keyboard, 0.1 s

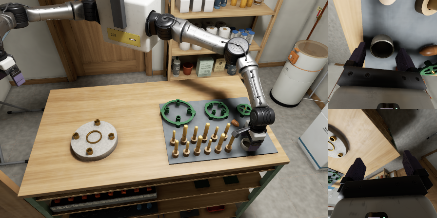R -638 601 727, 0 100 0, -92 0 40, 94. L 414 832 581, 0 100 0, -13 0 99, 76. Base. Camera 882, 2 73 68, 100 -2 0

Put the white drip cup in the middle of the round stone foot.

L> f6
